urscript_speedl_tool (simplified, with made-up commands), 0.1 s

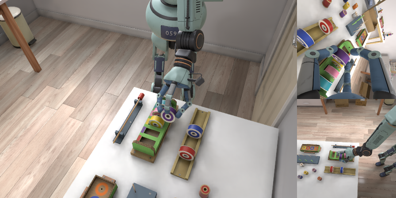R 30 625 475, -33 56 -76, -91 -40 10, 43, tips 0 -35 146, 17 10 143, -28 20 146. Camera 757, -5 76 65, 100 6 0

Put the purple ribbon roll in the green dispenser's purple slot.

speedl(in_tool([-0.036, 0.113, 0.144, -0.08, 0.15, 0.02]), a=5)
rq_move(205)
set_thumb([0.000, 0.000, 0.000])
set_index([0.000, 0.000, 0.000])
set_middle([0.000, 0.000, 0.000])
